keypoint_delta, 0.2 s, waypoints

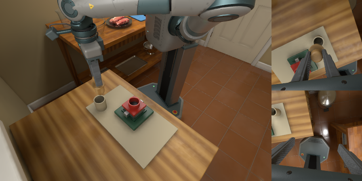R -224 228 694, 0 100 0, -44 0 90, 128. L -146 373 402, -1 100 0, -47 -1 88, 32. Camera 1447, 0 73 68, 100 -1 0

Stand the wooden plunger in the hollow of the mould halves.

R501500500499499499499500499 L556497486506501493496501510
